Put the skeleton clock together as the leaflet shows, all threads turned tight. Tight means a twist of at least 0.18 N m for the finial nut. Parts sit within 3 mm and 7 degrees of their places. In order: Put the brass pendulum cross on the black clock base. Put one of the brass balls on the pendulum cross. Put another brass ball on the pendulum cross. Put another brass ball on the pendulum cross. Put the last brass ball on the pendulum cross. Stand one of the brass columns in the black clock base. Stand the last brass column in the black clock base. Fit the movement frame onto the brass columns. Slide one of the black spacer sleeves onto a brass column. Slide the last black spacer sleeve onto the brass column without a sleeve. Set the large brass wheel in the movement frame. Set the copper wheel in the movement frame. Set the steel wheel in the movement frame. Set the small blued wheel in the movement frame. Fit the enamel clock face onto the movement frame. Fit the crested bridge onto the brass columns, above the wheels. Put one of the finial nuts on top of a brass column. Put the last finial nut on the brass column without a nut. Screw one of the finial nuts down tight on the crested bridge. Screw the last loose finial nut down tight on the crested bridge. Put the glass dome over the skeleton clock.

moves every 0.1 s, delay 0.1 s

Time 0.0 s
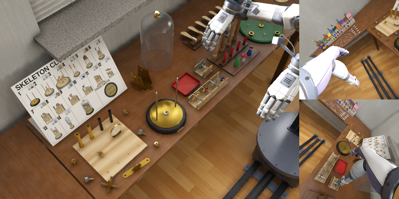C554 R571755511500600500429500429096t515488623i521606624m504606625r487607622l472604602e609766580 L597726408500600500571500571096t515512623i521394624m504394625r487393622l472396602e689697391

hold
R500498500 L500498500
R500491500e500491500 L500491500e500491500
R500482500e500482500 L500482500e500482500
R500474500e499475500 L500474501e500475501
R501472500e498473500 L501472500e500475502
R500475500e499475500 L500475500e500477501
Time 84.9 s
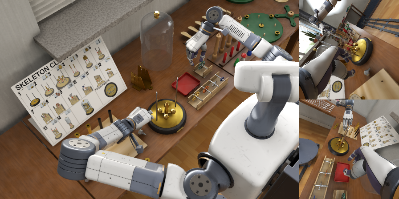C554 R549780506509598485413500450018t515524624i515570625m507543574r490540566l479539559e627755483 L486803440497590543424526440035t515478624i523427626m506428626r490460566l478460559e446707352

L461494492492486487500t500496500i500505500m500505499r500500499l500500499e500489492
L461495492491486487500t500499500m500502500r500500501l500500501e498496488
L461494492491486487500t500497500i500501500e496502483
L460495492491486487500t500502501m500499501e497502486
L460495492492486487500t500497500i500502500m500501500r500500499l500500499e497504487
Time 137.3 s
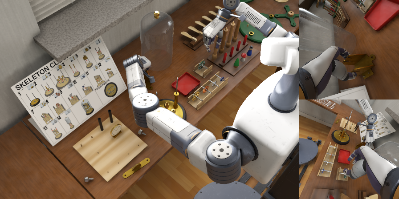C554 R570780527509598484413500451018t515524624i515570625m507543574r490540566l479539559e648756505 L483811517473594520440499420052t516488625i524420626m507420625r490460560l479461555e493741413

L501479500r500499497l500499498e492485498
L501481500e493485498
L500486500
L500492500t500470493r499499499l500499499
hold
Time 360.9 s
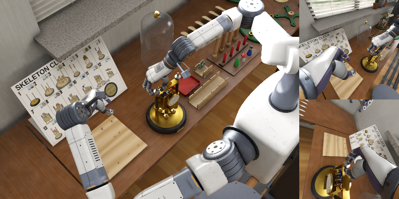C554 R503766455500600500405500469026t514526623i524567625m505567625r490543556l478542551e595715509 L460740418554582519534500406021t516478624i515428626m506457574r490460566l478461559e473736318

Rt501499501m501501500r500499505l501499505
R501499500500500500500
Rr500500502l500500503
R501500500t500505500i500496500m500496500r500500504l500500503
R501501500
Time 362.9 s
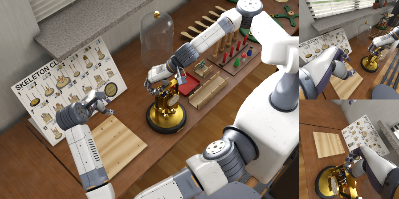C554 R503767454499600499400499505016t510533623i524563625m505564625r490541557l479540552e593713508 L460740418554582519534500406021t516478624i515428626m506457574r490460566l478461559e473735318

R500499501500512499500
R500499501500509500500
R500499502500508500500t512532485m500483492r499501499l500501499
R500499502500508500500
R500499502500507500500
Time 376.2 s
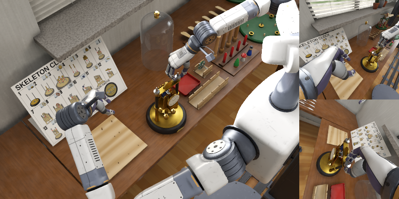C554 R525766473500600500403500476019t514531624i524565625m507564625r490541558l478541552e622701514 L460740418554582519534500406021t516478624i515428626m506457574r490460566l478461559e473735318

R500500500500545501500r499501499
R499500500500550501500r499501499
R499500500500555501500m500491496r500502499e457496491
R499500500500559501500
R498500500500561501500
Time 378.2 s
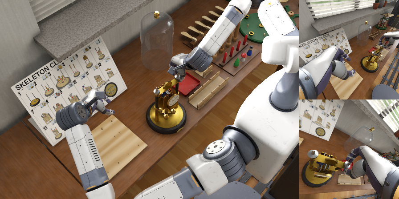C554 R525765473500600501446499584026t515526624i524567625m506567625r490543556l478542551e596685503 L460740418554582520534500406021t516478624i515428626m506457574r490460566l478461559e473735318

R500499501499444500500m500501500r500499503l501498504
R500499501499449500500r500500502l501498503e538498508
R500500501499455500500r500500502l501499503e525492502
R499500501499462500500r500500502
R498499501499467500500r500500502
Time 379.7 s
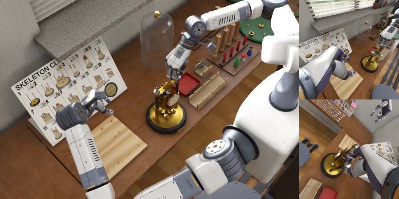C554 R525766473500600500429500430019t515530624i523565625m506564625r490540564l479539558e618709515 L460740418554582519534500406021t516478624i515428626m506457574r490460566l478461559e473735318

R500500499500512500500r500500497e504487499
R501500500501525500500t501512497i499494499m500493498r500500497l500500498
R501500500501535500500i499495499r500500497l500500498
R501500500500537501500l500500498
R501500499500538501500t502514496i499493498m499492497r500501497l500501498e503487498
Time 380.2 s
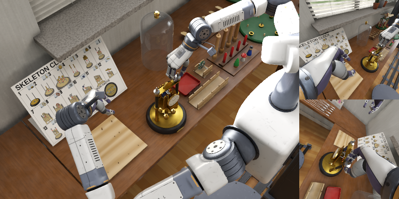C554 R525766473500600501413501451019t515530624i524565625m507563625r490540560l479539554e621702515 L460740418554582519534500406021t516478624i515428626m506457574r490460566l478461559e473735318

R501500499500537500500t502516495m499491497l500501498
R500501499500539500500i499492497m499491496
R500500500500543501500r499501499l500501499
R500500500500548501500t503516495
R499500500500553501500e459498491
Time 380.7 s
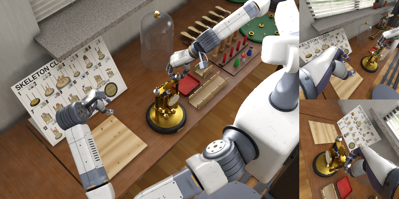C554 R525766473500600500401500515018t515531624i524564625m505563625r490541557l478541552e618699514 L460740418554582519534500406021t516478624i515428626m506457574r490460566l478461559e473735318

R499500500500557500500i498492498r500502499
R498500500501561500500e441495480
R498500500501561500500
R498500500501562500500e445497473
R499500500500561500500t502517494m501493498e452488470
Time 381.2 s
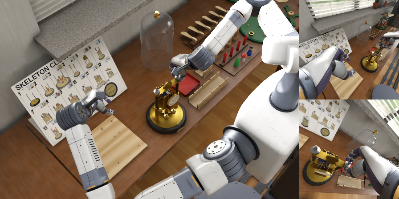C554 R525766473499600501455499589018t515530624i523564625m505562625r490543556l478541551e595698507 L460740418554582519534500406021t516478624i515428626m506457574r490460566l478461559e473735318

R499500501500562500500e458480467
R499500501500560500500t502515495i499494498m500494498e466479468
R499500501500543500500t501507499i500498500m499498499e478483476
R499500501500519500500t500499500i500501500m499501499
R500499501499486499500t501497500i500503500m500503499
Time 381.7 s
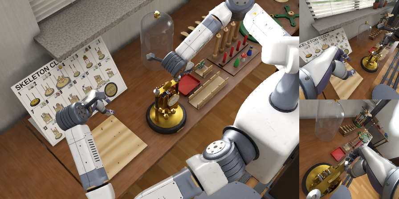C554 R525766473499600502546498589019t514530624i524564625m505562625r490543556l478541551e577691493 L460740417554582519534500406021t516478624i515428626m506457574r490460566l478461559e473735318

R500497501499460499500t501497500i500504500m500503500
R500497501500444499500e529485516
R501498500500440500500i499500500
R501500500500439500500i500499500e544490523
R501500500499440500500
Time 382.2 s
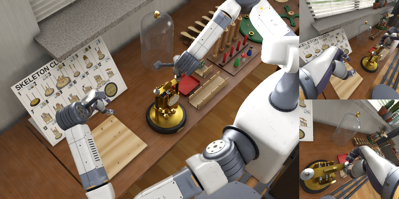C554 R525765473500600502487498599026t515526624i523568625m505566625r490543556l478541551e586686498 L460740418554582519534500406021t516478624i515428626m506457574r490460566l478461559e473735318

R500500500500440499500t500499500i500501500m501502500r500499502l500499503e553501525
R501500500500439499500i500501500m501503500r500498506
R500500500500443500500i500501500r500499504l501498504e550506518
R500500501499449500500i500501500l501499504e540500510
R500500501499454500500r500498504l501499504e527492502
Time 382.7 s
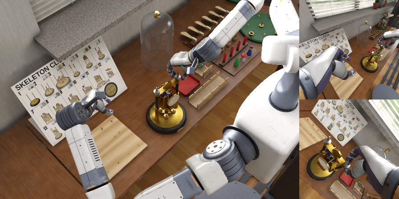C554 R525766473500600501409500542028t515525624i523568625m506568625r490541560l478540554e610687509 L460740418554582519534500406021t516478624i515428626m506457574r490460566l478461559e473735318

R499500501499460500500l500500504
R499499501499465500500l500500502
R499499501499468500500r500500502l500500501e507513506
R499500501500467500500t500505500i500496500m500496500r500501502e507535513
R499502501500465500500e505555517
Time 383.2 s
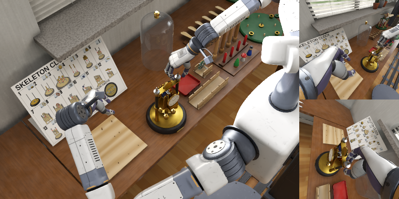C554 R525765473500600501403500477029t515525624i523569625m506569625r490539565l478539559e619685510 L460740418554582519534500406021t516478624i515428626m506457574r490460566l478461559e473735318

R500503501500463500500i500496500m500496500e500560514
R500502501499466500500t500499500i500496500m500496500e494551508
R500502500499478500500t501500500i500501500m500501500
Rt501507498i500497499m500497499r500500499
Rt501515496i499494498m500494497r500500497l501500497
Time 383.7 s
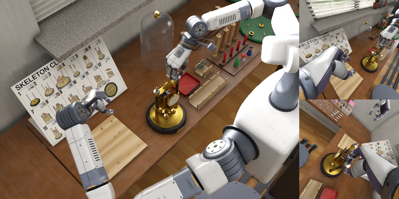C554 R525766473500600499428500431022t515528624i524565626m506564625r490540566l478539559e618708515 L460740418554582519534500406021t516478624i515428626m506457574r490460566l479461559e473735318

Rt501519495i499491498m500492497
Rt502517495r500500497
R500499500501510500500m500492497r500500497l501500497
R500500500501524500500i499491497r500500497e510479499
R501500500501535500500r500500497
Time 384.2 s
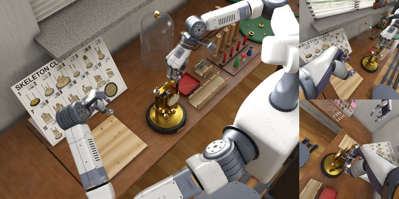C554 R525766473500600500426500432018t515531624i524564625m506564625r490540562l479539556e618708515 L460740418554582519534500406021t516478624i515428626m506457574r490460566l478461559e473735318

R501500500500538501500r500500497l500500498
R500500499500537501500e502489498
R500500500500537501500
R500500500500539500500r500501498l500501499
R500500500500543500500
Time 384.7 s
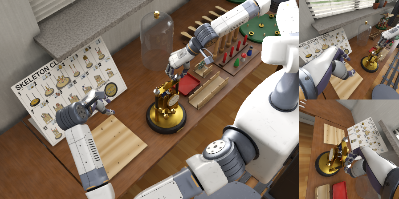C554 R525766473500600501401500486018t514531624i525564625m507564625r491540558l479539553e621699514 L460740418554582519534500406021t516478624i515428626m506457574r490460566l478461559e473735318

R499499500500547501500
R499500500500552501500t503516495r499501499l500501499e463498493
R499500500500557501500
R498500500500560500500e443494481
R498500500500562500500r500502499l500501499
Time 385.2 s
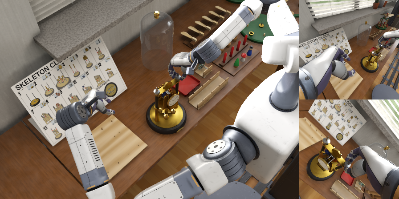C554 R526766473499600501421499562018t515531624i525564625m507563625r490541557l478541551e607699511 L460740418554582519534500406021t516478624i515428626m506457574r490460566l479461559e473735318

R498499500500562500500e445499474
R499500500500562500500e451489470
R499500501500561500500e457481467
R499500501500561499500t504516495i498494498e464476466
R499500501500545499500t502507498i499497499m500497499e476483475
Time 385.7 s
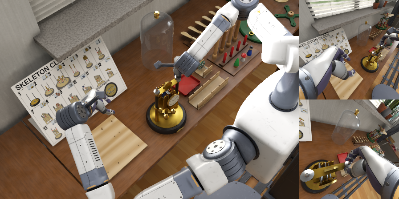C554 R525766473499600501512499599018t514530624i524563625m506563625r490543556l478542550e582695499 L460740418554582519534500406021t516478624i515428626m506457574r490460566l478461559e473735318

Rt500499500i500501500m500501500
R500499501499490500500t500497500i501502500m500502500
R500497501499463500500t501497500i500504500m500504500
R501497500499446499500i500502500m500503500e529484516
R501498500500440499500i500501500
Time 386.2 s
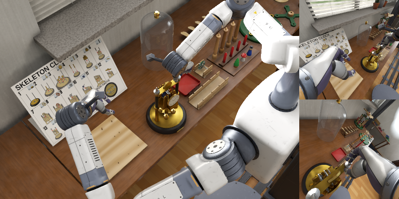C554 R525766473499600502530499595024t514526624i525566625m506566625r490543556l478542550e579689494 L460740418554582519534500406021t516478624i515428626m506457574r490460566l478461559e473735318

R501500500500439499500e543490523
R500500500500439500500t500499500i500501500r500498502l500499502
R500500501500440500500m500501500r500498504l500498504e554500525
R501500500499440500500i499501500l501497504
R501500500499443500500i499501500r500499506l501499504e551506518
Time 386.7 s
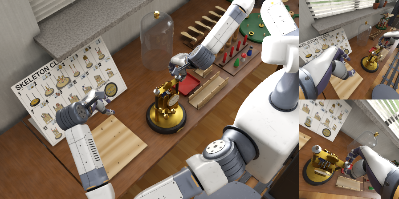C554 R525766473500600501434499575027t514525624i525567625m506568625r490541558l478541552e600686505 L460740418554582519534500406021t516478624i515428626m506457574r490460566l478461559e473735318

R500500500499448500500l501500503e541502511
R500500501500453500500r500500504l500500503e527493503
R499500501499460500500r500500502l500500503
R499499502499465500500t501500500r500500502l500500502
R499500502499468500500r500500502e507511505
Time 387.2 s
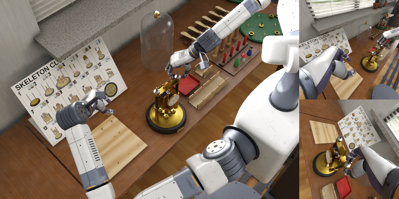C554 R526766473500600501400500499028t514525624i524568625m506568625r490540564l478539558e617685509 L460740418554582519534500406021t516478624i515428626m506457574r490460566l478461559e473735318

R499500501500467500500t500504500i500497500m500496500l501500501e508532512
R499501501500465500500e506553516
R500502501500463500500m500496500e501561514
R500502501500465500500t500503500i500497500m500496500e494551508
R500502500500477500500t501500500i500501500m500501500
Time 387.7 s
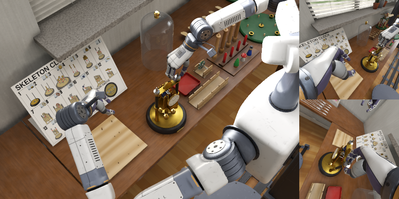C554 R525766473500600500416500446022t515528624i524566625m506565625r490540566l479539560e620701514 L460740418554582519534500406021t516478624i515428626m506457574r490460566l478461559e473735318

R500501499500490500500t501506498i499497499m500497499r500500499l500500499
Rt501513496i499494498m500494497r500500497l500500497
Rt501517495i499492498m499492497
Rr500500497l501500497
R501500499500509500500i499492498m500492497r500500497
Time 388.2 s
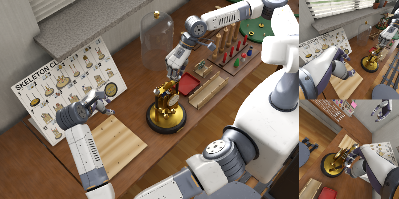C554 R525766473500600500429500430019t515531623i523565625m506564625r490540564l479539557e618709515 L460740418554582519534500406021t516478624i515428626m506457574r490460566l478461559e473735318

R501500500500523500500r500500497l501501498e509481499
R501500500500534500500r500500497l500500498
R501500500500538500500r500500497l500500498
R501500499500537501500e504488498
R500501499500537501500t503515495r500501498l500501498e500507501
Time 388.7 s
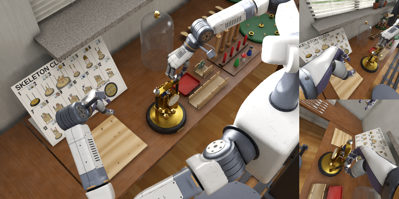C554 R525766473500600500408500461018t514531623i524565625m507564625r490540560l479540554e621700514 L460740418554582519534500406021t516478624i515428626m506457574r490460566l478461559e473735318

R500500499500538500500
R500500500500543500500
R499500499501548501500t504515496r499501498l500501499
R499500499501554501500
R499500500501558501500
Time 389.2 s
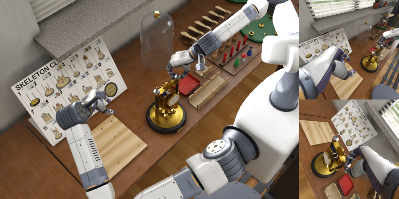C554 R526766473500600500404500528018t514531623i524565625m507564625r490541557l479541552e616702514 L460740418554582519534500406021t516478624i515428626m506457574r490460566l478461559e473735318

R499500500500560500500r500502499e443498482
R498500500500561500500
R498500500501561500500e444489472
R498501500501562500500e448474466
R498500500501561499500e455470464
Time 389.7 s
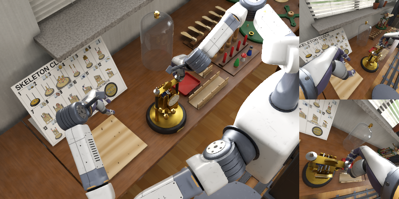C554 R525766473499600500472500596018t514530624i524564625m507563624r490543556l478541551e591702506 L460740418554582519534500406021t516478624i515428626m506457574r490460566l478461559e473735318

R499500501500561499500t503515495i499494498m499494498e464472465
R499500501500545499500t501507498i500497499m500497499e476481474
Rt500499500i500501500m500501500
R500499501500489500500t501497500i500503500m501502500
R500498501500462500500t501497500i500503500m500503500
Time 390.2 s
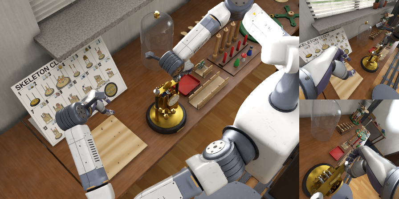C554 R525766473500600502549499587020t513529624i524564625m506564625r490543556l478541551e576690493 L460740418554582519534500406021t516478624i515428626m506457574r490460566l478461559e473735318

R500497501500445500500i500502500
R501498500500440499500i500499500e536487520
R501499500500439499500i500499500
R501500500500440499500e549495525
R500500501500440500500t501499500i500501500m500501500r500498504l500500502
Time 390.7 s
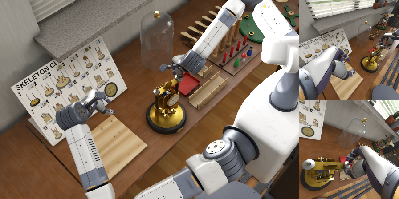C554 R525766473500600501469499595025t514526624i524566625m506567625r490543556l478541551e590686500 L460740418554582520534500406021t516478624i515428626m506457574r490460566l478461559e473735318

R500500501500440500500m500502500l500499503e556504523
R501500501500443500500i500502501r500498507
R501500500500448500500l501498505e541501511
R500500500499454500500r500500504l500499503e527493503
R499500501499460500500r500500502l500500503
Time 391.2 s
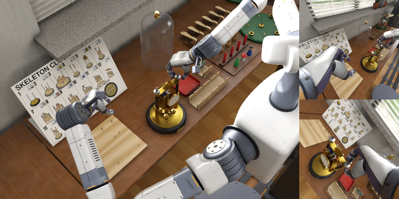C554 R526766473500600501404500528028t515525624i524568625m506569625r490541563l478540555e614687510 L460740418554582519534500406021t516478624i515428626m506457574r490460566l478461559e473735318

R498499502499465500500r500500502l500500502
R498500502499468500500t500499501e507511505
R498500501500468500500t500503501i500494500m500496501l501499502e507533512
R500502501500465500500r500500501e506553516
R501502501500463500500t500506500i500494500m500495500e501560514
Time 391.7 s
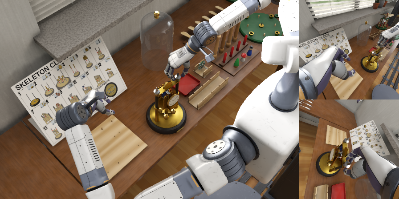C554 R525766473500600500405500468027t515525625i524567626m506568625r490541565l478539559e619690511 L460740418554582519534500406021t516478624i515428626m506457574r490460566l478461559e473735318

R501502501499465500500t500506500i500498500m500494500e494552508
R500502500500477500500t500502499i499497499m500499499
R500501500500490500500t500508498i499493498m500496498r500500499l500501499
Rt501515495i498490497m500493497r500500497l500500497
R501500500t501516495l501500497
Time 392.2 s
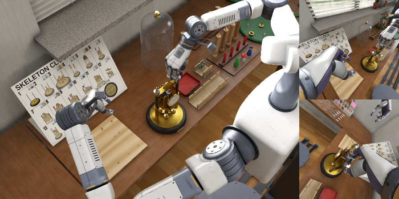C554 R525766473500600500429500430020t515529625i524564626m506564625r490541566l479539560e618709515 L460740418554582519534500406021t516478624i515428626m506457574r490460566l478461559e473735318

Rt501515495r500500497l501500497
R501500500500509500500t501512497m500494498r500500497l501501497
R501500500501523500500t501513496r500500497e509481499
R501500500501534500500t501512497r500500497l500500498
R501500500500537500500t502513496r500500497l500500498
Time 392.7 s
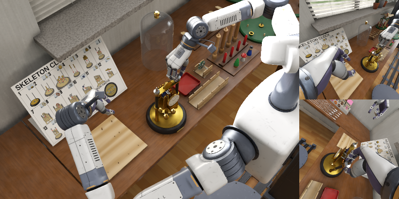C554 R525766473500600500420500439019t515530624i524564626m506563625r490540561l479540555e620706515 L460740418554582519534500406021t516478624i515428626m506457574r490460566l478461559e473735318

R501501500500537500500t502515496i499490497m499493497l500500498e503486498
R501501500500537500500t503517495i499489497m499492497r500501497l500501498e500504501
R500500500500538501500m500491496e495514502
R500500500500543501500l500501499
R500500500501548501500i497489496r499501499l500501499
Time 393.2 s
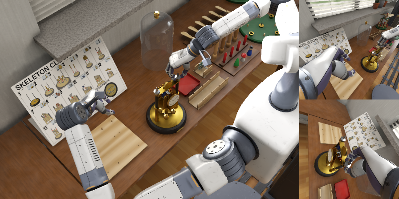C554 R525766473500600500400500497018t514531624i525563626m506563625r490541557l479540552e621702515 L460740418554582519534500406021t516478624i515428626m506457574r490460566l478461559e473735318

R499500500501554500500e459497492
R499500500500558500500
R499500500500561501500e442496481
R499500500500561501500t504518494m499493497r500501499
R499500500501561500500e443488471
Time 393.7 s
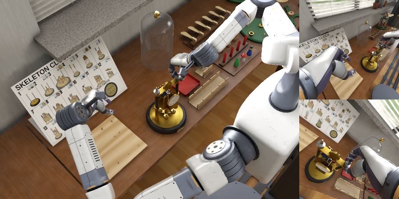C554 R525767473499600500436500577018t514530624i524563625m507563625r490542556l478541551e602703510 L460740418554582519534500406021t516478624i515428626m506457574r490460566l478461559e473735318

R499500500500562499500e449473466
R499500500500562499500e455467463
R499500501500561500500t503517495i498491497m500494498e464472465
R499500501501545500500t501507498i499496499m500497499e476483475
R500500501500522500500t500499500i500501500m500501500
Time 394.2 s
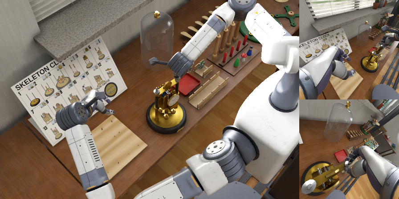C554 R525767473500600501532499595018t514530624i524563625m506562625r490543556l478541551e579693496 L460740418554582519534500406021t516478624i515428626m506457574r490460566l478461559e473735318

R500499501499490500500t501497500i500503500m500502500
R500498501499463500500t501496500i500504500m500504500e517487509
R500497500500445499500t501497500i500504500
R501498500500440499500
R501500500500439499500i500502500m500501500r500499502l500499501e544492524
